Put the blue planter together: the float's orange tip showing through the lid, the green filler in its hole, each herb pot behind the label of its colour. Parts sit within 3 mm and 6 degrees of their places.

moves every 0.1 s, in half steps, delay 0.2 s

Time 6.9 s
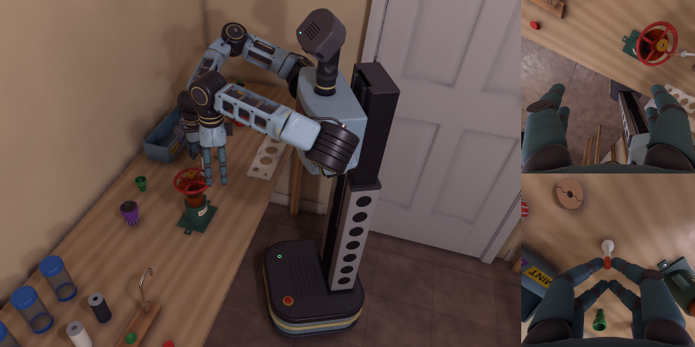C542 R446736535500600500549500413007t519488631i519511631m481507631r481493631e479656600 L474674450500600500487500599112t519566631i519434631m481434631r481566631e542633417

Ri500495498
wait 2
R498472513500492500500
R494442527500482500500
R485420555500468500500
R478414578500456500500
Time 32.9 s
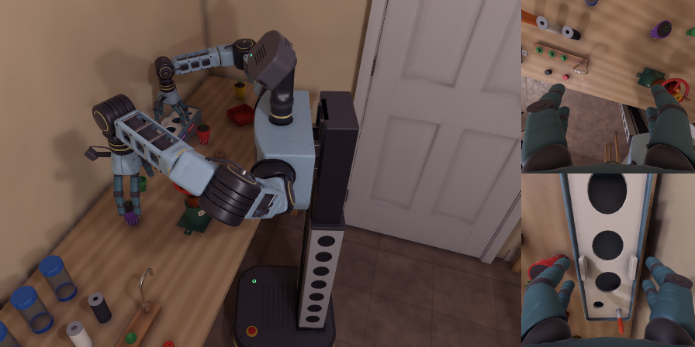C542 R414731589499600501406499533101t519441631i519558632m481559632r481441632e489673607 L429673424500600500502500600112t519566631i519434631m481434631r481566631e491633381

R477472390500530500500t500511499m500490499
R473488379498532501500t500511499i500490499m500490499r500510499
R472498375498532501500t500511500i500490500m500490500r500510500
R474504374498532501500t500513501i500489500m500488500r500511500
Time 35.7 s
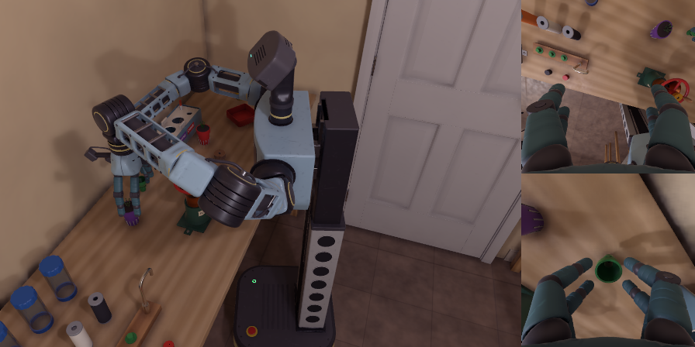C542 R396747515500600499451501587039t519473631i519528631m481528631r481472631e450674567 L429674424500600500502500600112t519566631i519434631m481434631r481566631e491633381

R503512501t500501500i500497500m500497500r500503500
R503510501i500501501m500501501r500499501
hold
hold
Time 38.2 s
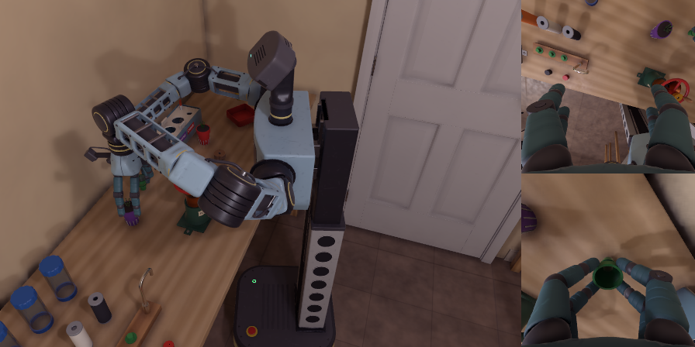C542 R397745517500600500454500589021t519481630i519518630m481518630r481481630e451672569 L429674424500600500502500600112t519566631i519434631m481434631r481566631e491633381

R537420608499540498500
R540424615499542498500
R540428617501542497500
R541432619501544497500
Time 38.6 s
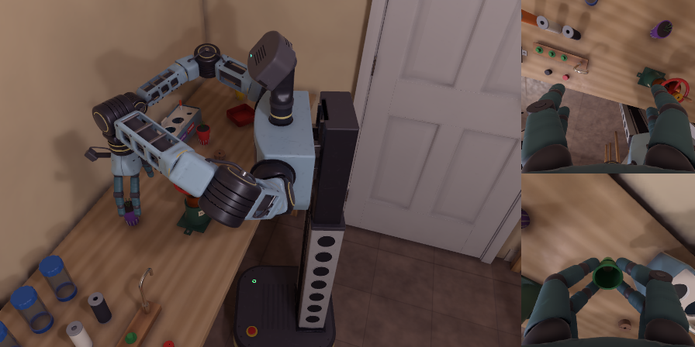C542 R402732533499600499475501597021t519481630i519518630m481518630r481481630e460665583 L429673424500600500502500600112t519566631i519434631m481434631r481566631e491633381

R542440623501544497500
R543448627502544499500e579496566
R545460631502544499500e579502559
R545470633501544497500
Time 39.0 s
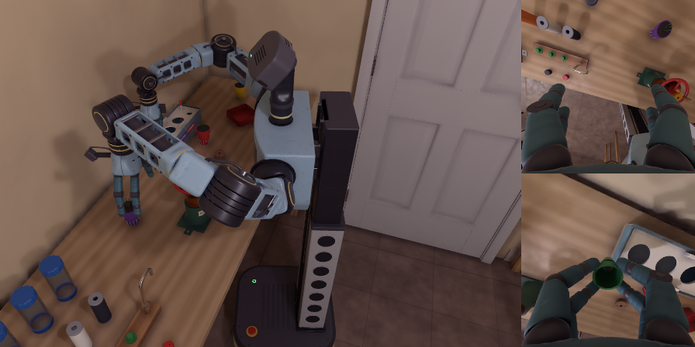C542 R409721554499600499501501600021t519481630i519518630m481518630r481481630e474664597 L429674424500600500502500600112t519566631i519434631m481434631r481566631e491633381

R546484634501544497500
R546494634501542497500
R546506634502542499500
R546514634502544499500
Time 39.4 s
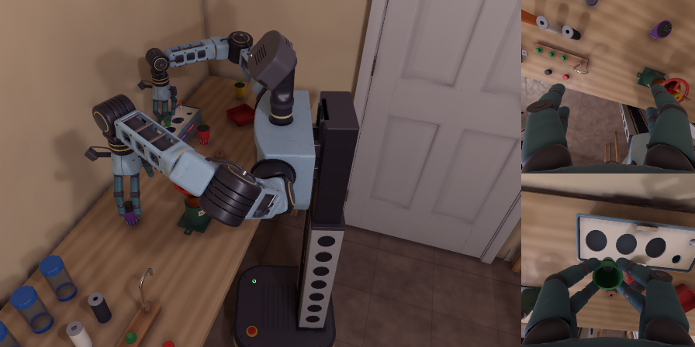C542 R416717577499600499526501597021t519481630i519518630m481518630r481481630e488667606 L429673424500600500502500600112t519566631i519434631m481434631r481566631e491633381

R546526634502544499500
R545532631502544499500
R540538615502538499500
R534536596502532499500
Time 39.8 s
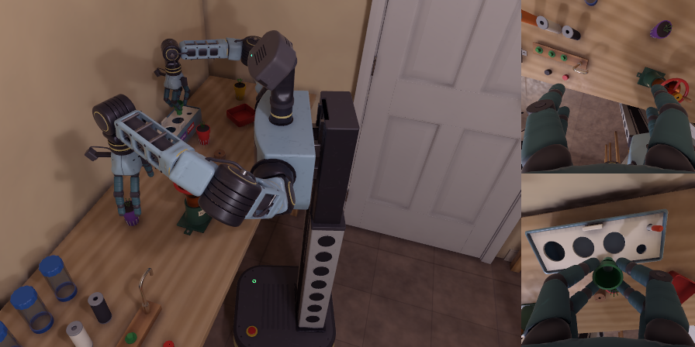C542 R423721600499600499550501587021t519481630i519518630m481518630r481481630e499674611 L429673424500600500502500600112t519566631i519434631m481434631r481566631e491633381

R523524562502522499500
R514512531
hold
hold
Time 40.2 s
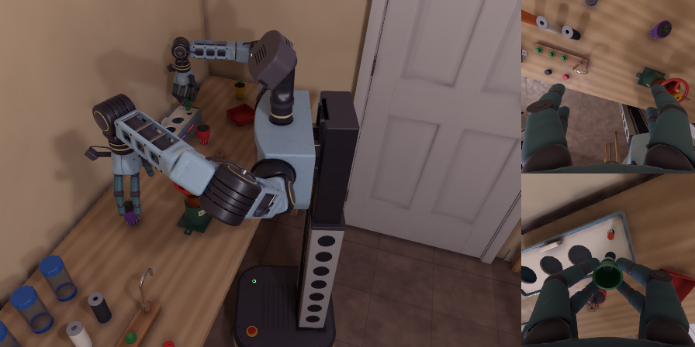C542 R427726613499600499562501578021t519481630i519518630m481518630r481481630e504677612 L429673424500600500502500600112t519566631i519434631m481434631r481566631e491633381

R501498497502500499500
hold
R505504496506500505500
R510514493513500515500
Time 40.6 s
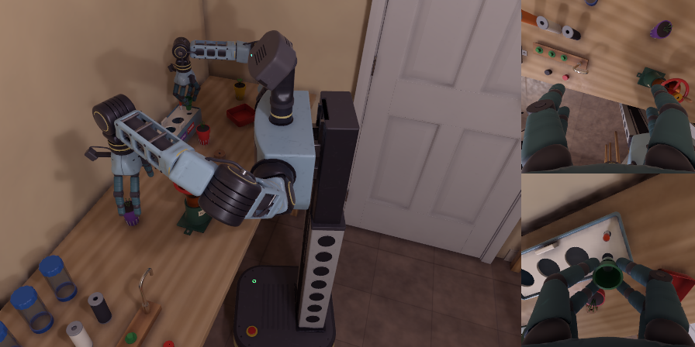C542 R427726613499600500562500578021t519481630i519518630m481518630r481481630e504677612 L429673424500600500502500600112t519566631i519434631m481434631r481566631e491633381

R514520490518500524500
R515522487521500529500
R512518490518500524500
R508512491
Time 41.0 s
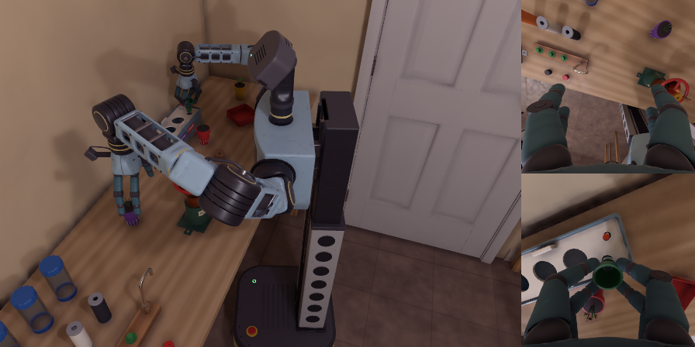C542 R429729612488599509562500578021t519481630i519518630m481518630r481481630e511681613 L429673424500600500502500600112t519566631i519434631m481434631r481566631e491633381

R505508494
R506506494
R506504494
R507504496
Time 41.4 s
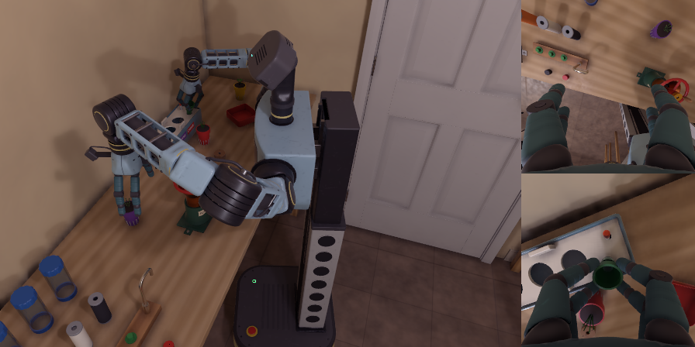C542 R429731611482597514562500578021t519481630i519518630m481518630r481481630e515683613 L429673424500600500502500600112t519566631i519434631m481434631r481566631e491633381

R502506499494500494500
R494508506486500483500
R486512510480500477500
R485514511477500474500
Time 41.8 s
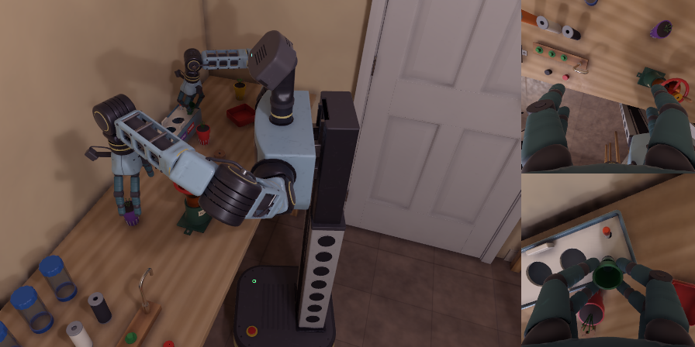C542 R430732611486598511562501578021t519481630i519518630m481518630r481481630e513682613 L429673424500600500502500600112t519566631i519434631m481434631r481566631e491633381

R488512508483500478500
R495508504490500486500
R501506502
hold
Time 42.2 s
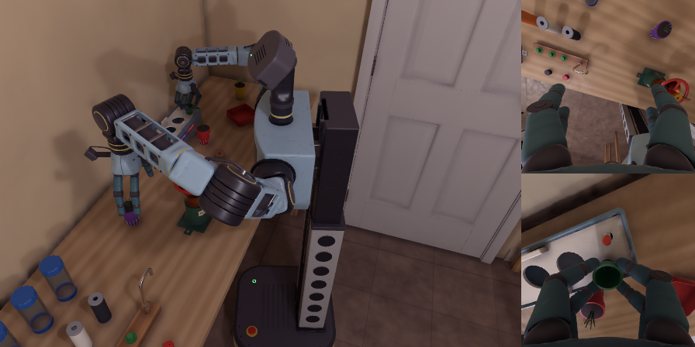C542 R427735613500600500562500578021t519481630i519518630m481518630r481481630e504678612 L429674424500600500502500600112t519566631i519434631m481434631r481566631e491633381

hold
R501500497i501490497m501490497r501513496
Ri501490497m501490497r501513496
Ri501489497m501490497r501513496
Ri501489497m501489497r501512496
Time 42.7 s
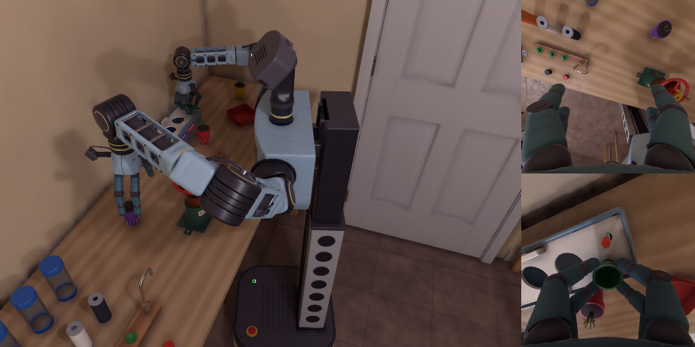C542 R427736613500600499562501578021t519481630i519518630m481519630r481481630e504678612 L429673424500600500502500600112t519566631i519434631m481434631r481566631e491633381

Rt499505499i501489496m501489496r501512496
Ri501489496m501489496r501512496
Ri501489496m501489496r501512496
Ri501489496m501489496r501512496
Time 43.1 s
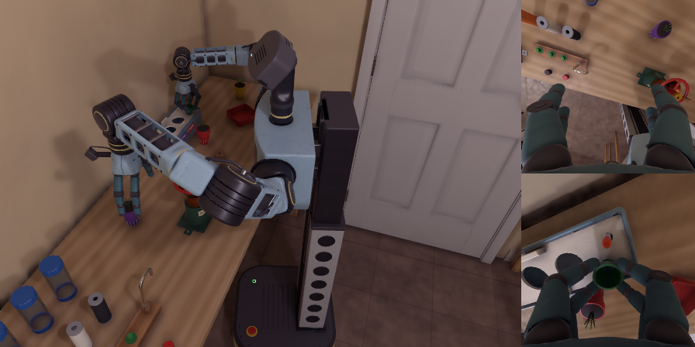C542 R427736613500600499562501578021t519481630i519519631m481519631r481481630e504678612 L429673424500600500502500600112t519566631i519434631m481434631r481566631e491633381

R503498497i501489496m501489497r501512496
Ri501489496m501489497r501512496
Ri501489497m501489497r501512496
Ri501489496m501489496r501512496
R501498497i501489496m501489496r501512496
Ri501489496m501489496r501512496
Rt500504499i501492497m501492497r501509497
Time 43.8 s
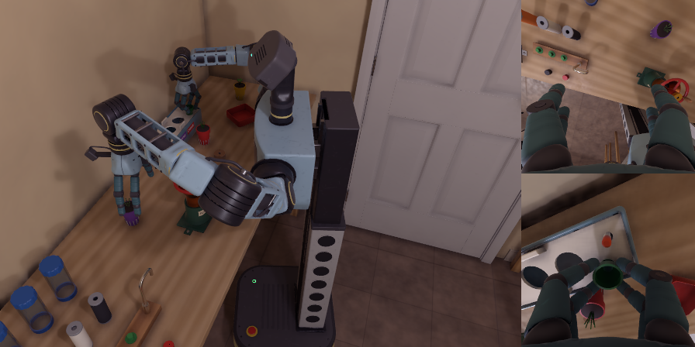C542 R428736612500600499562501578021t519481630i519518631m481519631r481481630e504678612 L429673424500600500502500600112t519566631i519434631m481434631r481566631e491633381

Rt500502499i500497499m500497499r500503499
Rt500499500i500501500m500501500r500499500
Rt500497500i500503500m500503500r500497500
Rt500495500i500505500m500505500r500495500
Rt500490500i500510500m500510500r500491500
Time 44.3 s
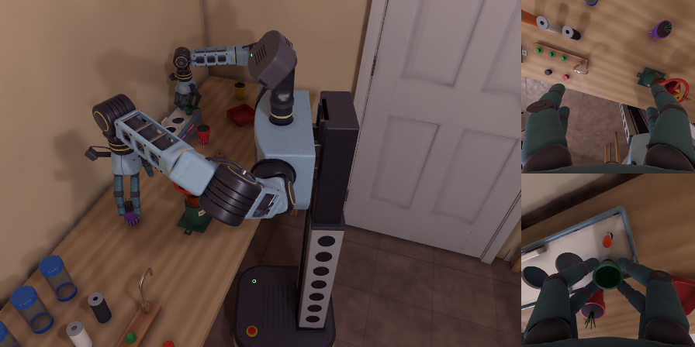C542 R427736612500600499562501578024t519480630i519520631m481520631r481479631e504678612 L429673424500600500502500600112t519566631i519434631m481434631r481566631e491633381

Rt500492501
Rt500496501i500506500m500505500r500495500
Ri500502500
hold
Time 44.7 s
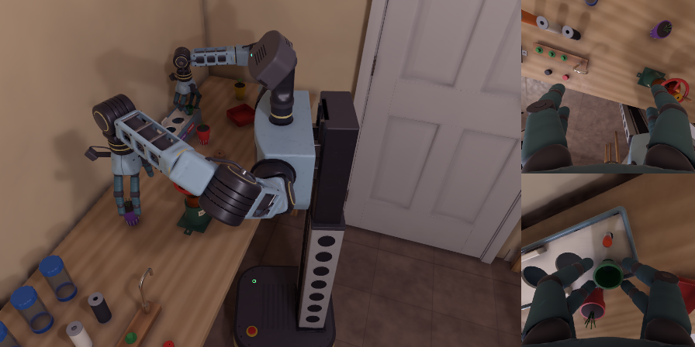C542 R427736612500600499562501578042t519471631i519529631m481529631r481471631e504678612 L429673424500600500502500600112t519566631i519434631m481434631r481566631e491633381

hold
R501464497
R501432489500504500500t500494500i500506500m500506500r500494500
R493428456501520502500t500488500i500511500m500512500r500489500
R483448417500540500500e475474493
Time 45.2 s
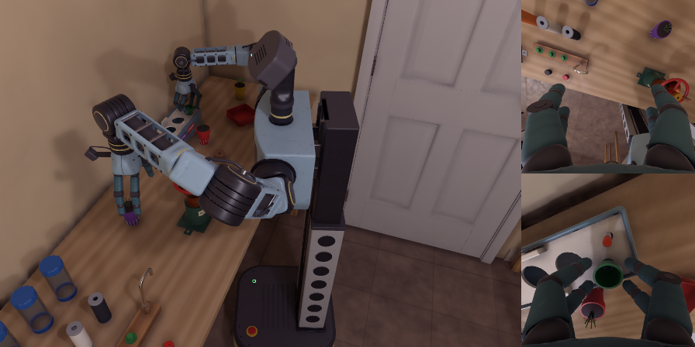C542 R427733612500600499563501578043t519471631i519530631m481529631r481470631e504678612 L429673424500600500502500600112t519566631i519434631m481434631r481566631e491633381

R475472384500554500500i500507500r500493500e461466489
R470486369500560500500e447466485
R470494363500562500500e442466480
R471496360499564498500
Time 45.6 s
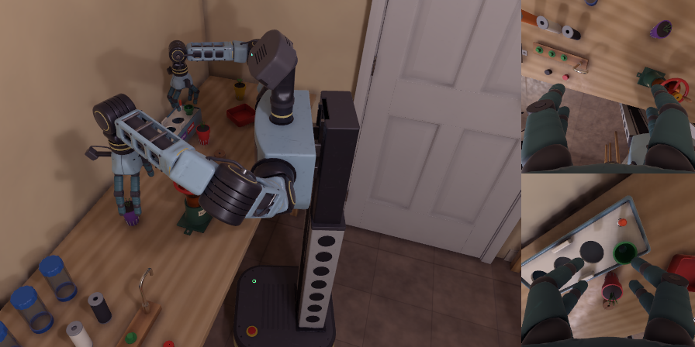C542 R424725598499600500579501562064t519459631i519540631m481540631r481460631e499673611 L429673424500600500502500600112t519566631i519434631m481434631r481566631e491633381

R471498358497564499500
R471498358498564501500
R470500356498564501500
R471500358498564501500e417462442
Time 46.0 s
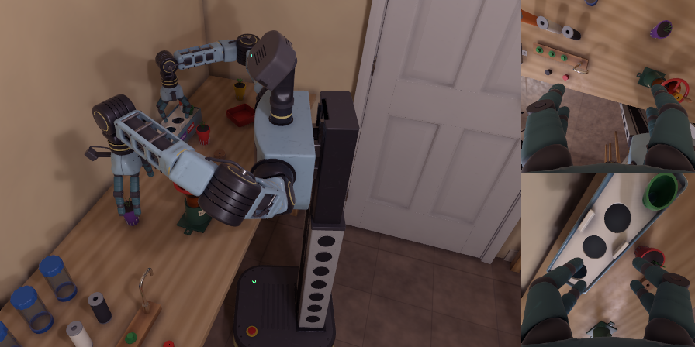C542 R419724575500600500596500528065t519459631i519541631m481541631r481459631e487667606 L429673424500600500502500600112t519566631i519434631m481434631r481566631e491633381

R469500359498564501500e416460432
R469500359498564501500
R469500359498564501500
R468500357499564503500
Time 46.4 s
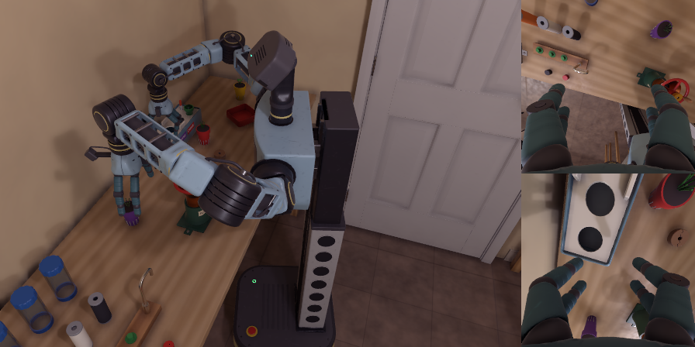C542 R413724551500600501600500490065t519459631i519541631m481541631r481459631e472661594 L429673424500600500502500600112t519566631i519434631m481434631r481566631e491633381

R468500357499564503500
R470500356497564503500
R471500358496564501500
R471500358496564501500
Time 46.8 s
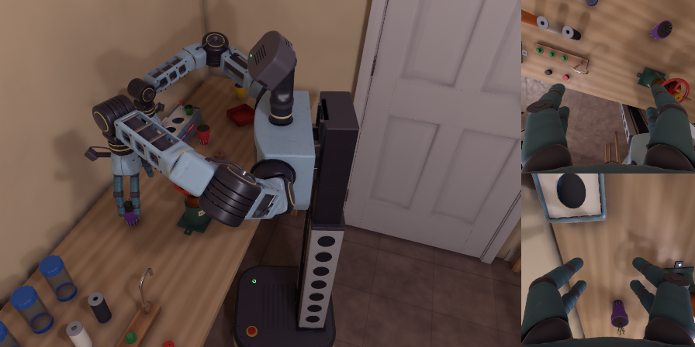C542 R408724527500600501589500454065t519459631i519541631m481541631r481459631e459657578 L429674424500600500502500600112t519566631i519434631m481434631r481566631e491633381

R469500359498564501500e456500371
R469502359499564503500
R469508359499564503500
R471516365499562503500
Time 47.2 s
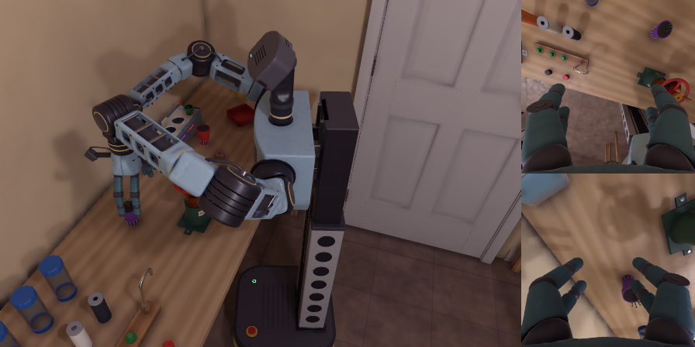C542 R402724503501600501565500424065t519459631i519541631m481541631r481459631e451657556 L429674424500600500502500600112t519566631i519434631m481434631r481566631e491633381

R476532388497556503500
R483544417497548503500
R490538453497532503500
hold
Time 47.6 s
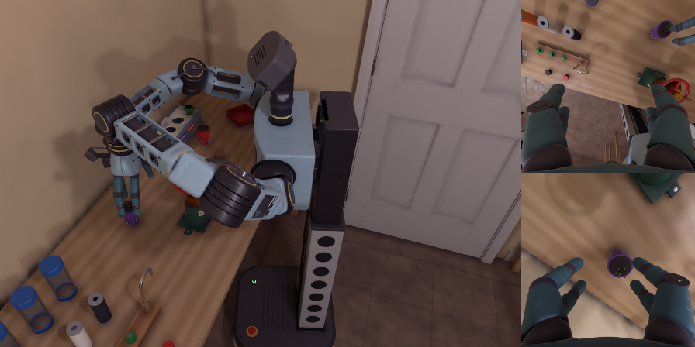C542 R397728481501600501534501406065t519459631i519541631m481541631r481459631e449663535 L429674423500600500502500600112t519566631i519434631m481434631r481566631e491633381

hold
hold
hold
hold
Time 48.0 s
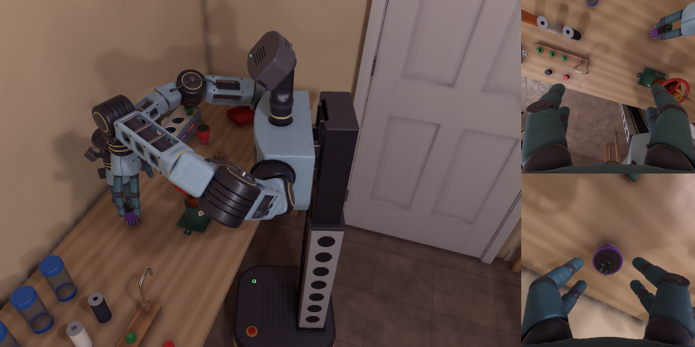C542 R396732476500600500524500403065t519459631i519541631m481541631r481459631e449666532 L429674424500600500502500600112t519566631i519434631m481434631r481566631e491633381

hold
hold
R504500505
hold
hold
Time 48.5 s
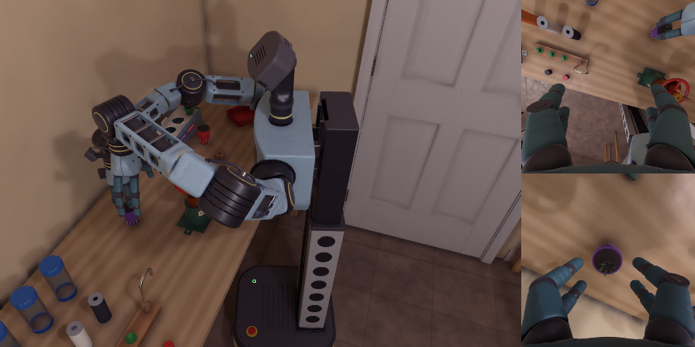C542 R396732476500600500525500403065t519459631i519541631m481541631r481459631e449666532 L429674424500600500502500600112t519566631i519434631m481434631r481566631e491633381

R501498504
hold
hold
hold
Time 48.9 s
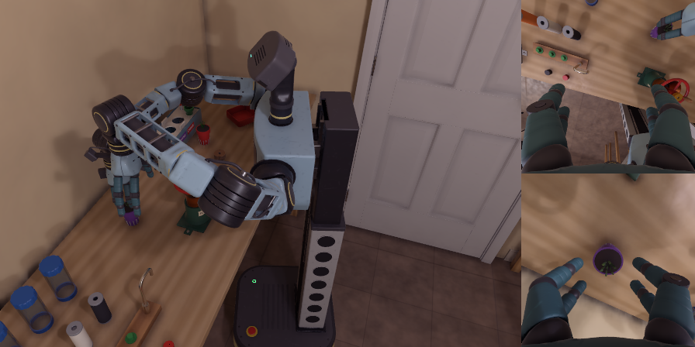C542 R396732477500600500525500403065t519459631i519541631m481541631r481459631e449666532 L429674424500600500502500600112t519566631i519434631m481434631r481566631e491633381

R505518503
R504536501
R504548501
R503546501500500500500t500505500i500495500m500495500r500505500
R503536503
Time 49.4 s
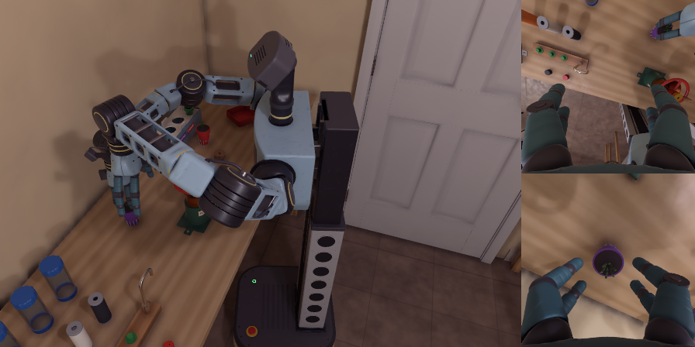C542 R396735477500600500525500403065t519459631i519541631m481541631r481459631e448668532 L429674424500600500502500600112t519566631i519434631m481434631r481566631e491633381

R503526503
R503518501500500500500t500503500i500494500m500494500r500506500
R503514501t500501500i500499500m500499500r500501500
R503512501
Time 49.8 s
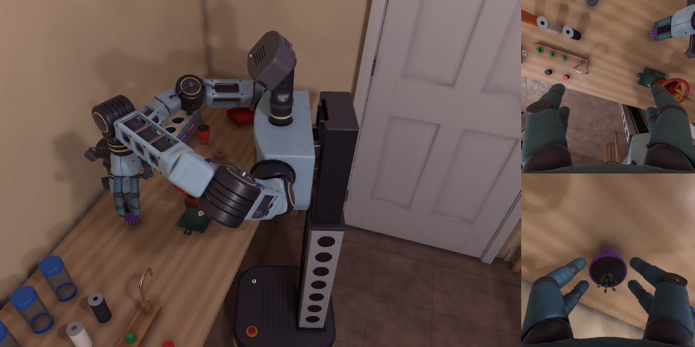C542 R396742477500600500525500403056t519464631i519536631m481537631r481464631e448671531 L429674424500600500502500600112t519566631i519434631m481434631r481566631e491633381

R503510503m500501500
hold
hold
hold
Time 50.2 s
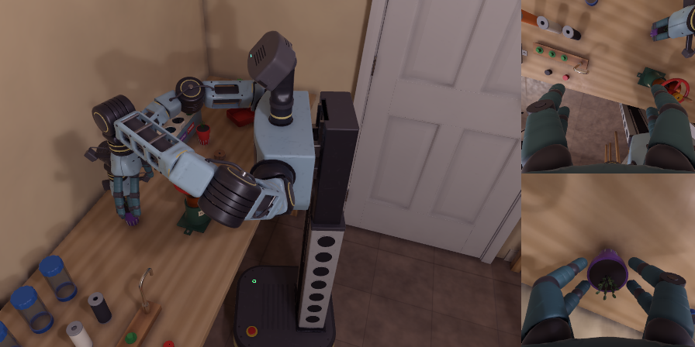C542 R396744477500600500525500403054t519465631i519535631m481535631r481465631e448672531 L429674424500600500502500600112t519566631i519434631m481434631r481566631e491633381

Rt500506500i500494500m500494500r500506500
Rt500501500i500498500m500498500r500502500
Rt500505499i500492499m500492499r500508499
Rt500505500i500495500m500495500r500505500
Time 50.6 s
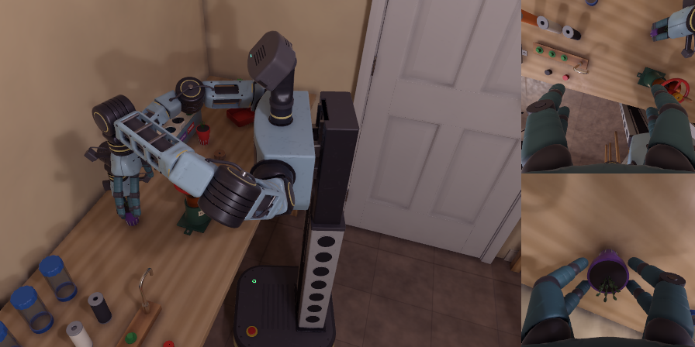C542 R396744477500600500525500403049t519468631i519533631m481533631r481467631e448672531 L429674424500600500502500600112t519566631i519434631m481434631r481566631e491633381

Ri500495500m500495500
Rt500501500i500501500m500501500r500499500
Rt500502499i500495499m500495499r500505499
Rt500506498i500489498m500489498r500511498
Rt500509498i500485497m500485497r500515497
hold
Ri500487497
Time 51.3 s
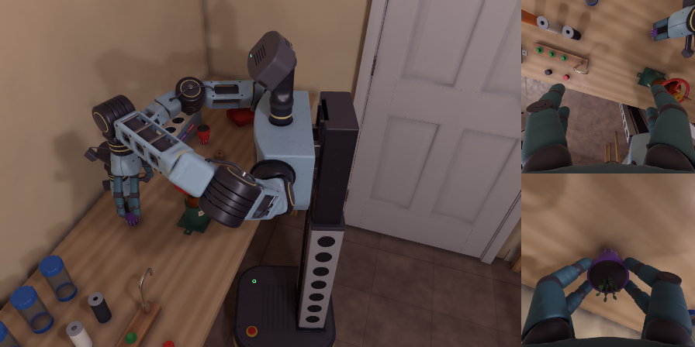C542 R396744477500600500525500403040t519472630i519528631m481529631r481471631e448672531 L429674424500600500502500600112t519566631i519434631m481434631r481566631e491633381

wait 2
R506470519500504500500
R509444541500508500500
R513428576500514500500
R517428602500518500500
R521434621500520500500
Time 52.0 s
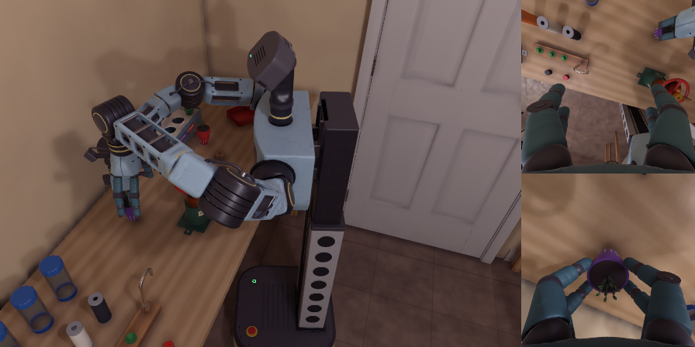C542 R397737482500600500521500402040t519472630i519528631m481529631r481471631e448666538 L429674423500600500502500600112t519566631i519434631m481434631r481566631e491633381

R523438629500520500500
R524444631499520498500
R522450633499522498500e543462604
R523458635501522497500
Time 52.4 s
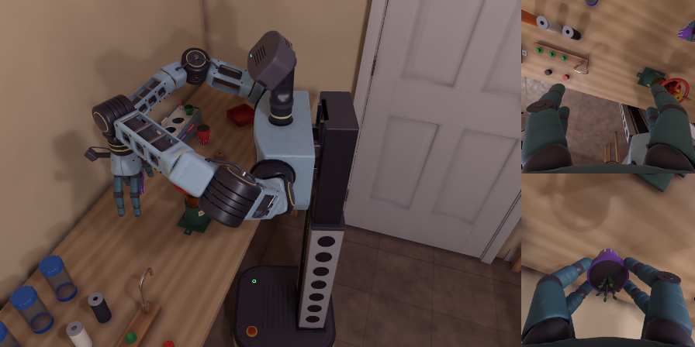C542 R400727503499600500509500400040t519472630i519528631m481529631r481471631e452656559 L429674424500600500502500600112t519566631i519434631m481434631r481566631e491633381

R524464639501522497500
R525472641501522497500
R525480641499520498500
R523486642502520499500
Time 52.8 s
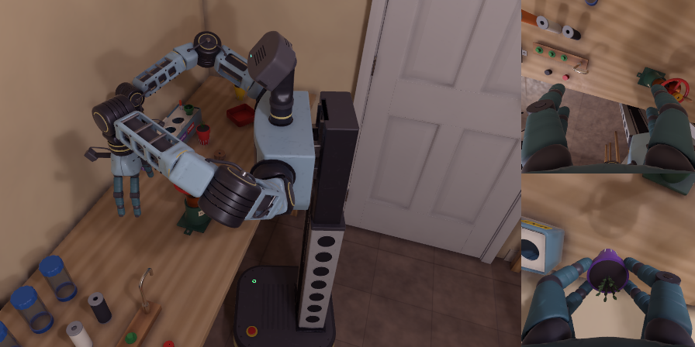C542 R403720526499600500496500400040t519472630i519528631m481529631r481471631e461652576 L429674424500600500502500600112t519566631i519434631m481434631r481566631e491633381

R523490642502522499500
R525494641502522499500e562530577
R525498641501522497500
R523500643502522499500
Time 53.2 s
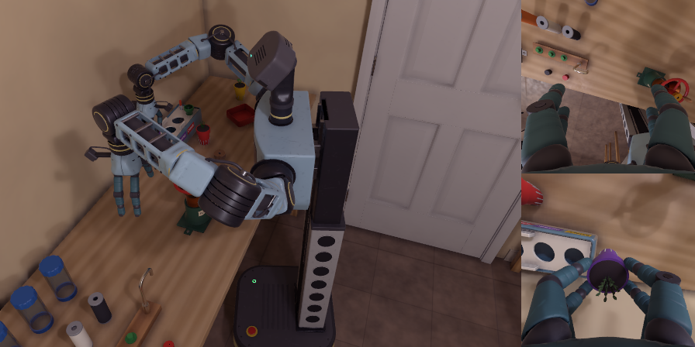C542 R407718550499600500484499401040t519472630i519528631m481529631r481471631e472654591 L429673424500600500502500600112t519566631i519434631m481434631r481566631e491633381

R523500642502522499500e557542556
R522500627502518499500
R520500607502516499500
R513500569
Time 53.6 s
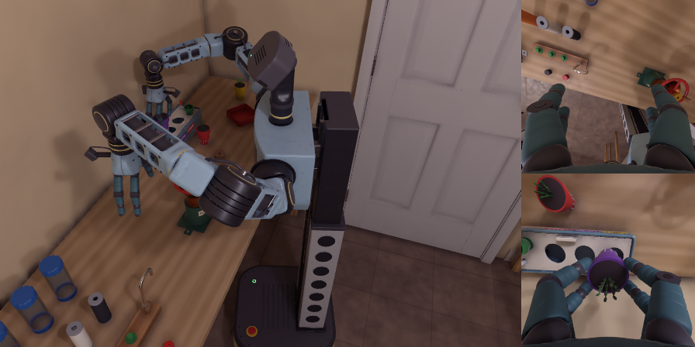C542 R410718574499600499472499404040t519472630i519528631m481529631r481471631e482661602 L429673424500600500502500600112t519566631i519434631m481434631r481566631e491633381

R507500536502506499500
hold
R503498501
hold
